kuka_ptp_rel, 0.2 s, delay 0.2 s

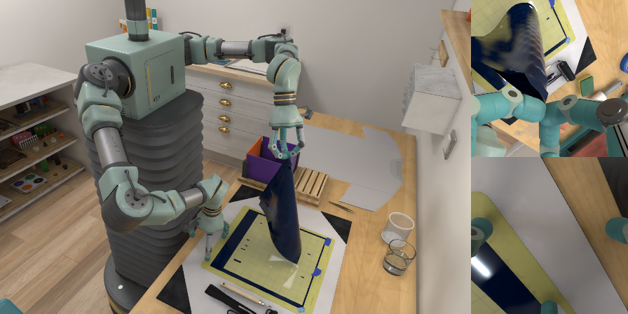R joints 58 39 -96 108 87 -89 -17, 373 -176 779, -8 0 -100, -46 89 4, 107, tips 0 -62 147, 53 30 147, -53 31 147. L joints 98 12 -89 88 111 -86 -80, 568 -70 1123, 27 -29 -92, 96 0 28, 0, tips 0 -2 132, 10 -6 129, -9 -5 133. Torso joints 449. Base. Camera 725 -817 1616, -32 77 -56, 91 42 5

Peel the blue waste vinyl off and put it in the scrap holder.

R: PTP_REL {A1 3.32, A2 0.68, A3 -0.04, A4 2.78, A5 3.71, A6 -2.08, A7 2.15}
R: GRIP(125.0)
L: PTP_REL {A1 4.47, A2 2.54, A3 0.22, A4 0.03, A5 7.84, A6 -4.51, A7 0.06}
L: GRIP(7.5)
